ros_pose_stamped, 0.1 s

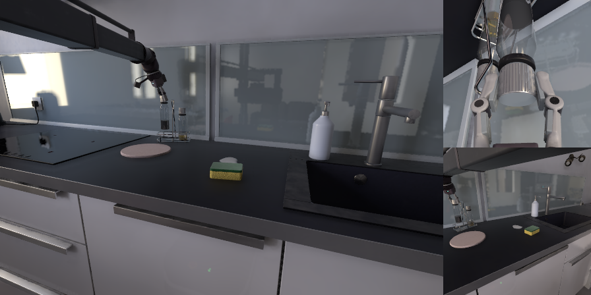R 1136 221 1129, 30 -20 -93, 56 83 0, 32. Camera 212 -385 1174, 92 31 -26, 32 -95 2
pose: {position: {x: 1.1360, y: 0.2215, z: 1.1294}, orientation: {x: 0.287, y: 0.940, z: -0.052, w: 0.175}}
gripper: {position: 0.0316}

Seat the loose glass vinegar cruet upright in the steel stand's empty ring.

pose: {position: {x: 1.1364, y: 0.2214, z: 1.1029}, orientation: {x: 0.287, y: 0.940, z: -0.052, w: 0.175}}
gripper: {position: 0.0000}
